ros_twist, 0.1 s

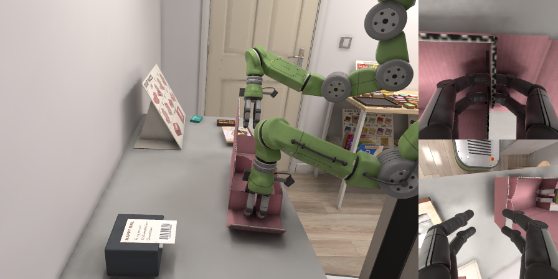R 447 -242 140, 1 41 -91, 2 91 41, 50, tips 18 -33 147, 18 33 146, -18 33 147, -18 -33 147. L 452 112 0, 10 -1 -99, 2 100 0, 0, tips 18 11 128, 18 -4 128, -18 -7 130, -18 7 130. Base. Camera 563 852 543, 3 -92 -40, -100 -6 6

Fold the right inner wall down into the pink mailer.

right_twist: {linear: {x: 0.000, y: 0.006, z: -0.142}, angular: {x: 0.02, y: -0.02, z: 0.01}}
right_gripper: {position: 0.050}
right_thumb: {thumb_x: 0.000, thumb_y: 0.000, thumb_z: 0.000}
right_index: {index_x: 0.000, index_y: 0.000, index_z: 0.000}
right_middle: {middle_x: 0.000, middle_y: 0.000, middle_z: 0.000}
right_ring: {ring_x: 0.000, ring_y: 0.000, ring_z: 0.000}
left_twist: {linear: {x: 0.000, y: 0.000, z: 0.000}, angular: {x: 0.00, y: 0.00, z: 0.00}}
left_gripper: {position: 0.000}
left_thumb: {thumb_x: 0.000, thumb_y: 0.000, thumb_z: 0.000}
left_index: {index_x: 0.000, index_y: 0.000, index_z: 0.000}
left_middle: {middle_x: 0.000, middle_y: 0.000, middle_z: 0.000}
left_ring: {ring_x: 0.000, ring_y: 0.000, ring_z: 0.000}
cmd_vel: {linear: {x: 0.000, y: 0.000}, angular: {z: 0.00}}
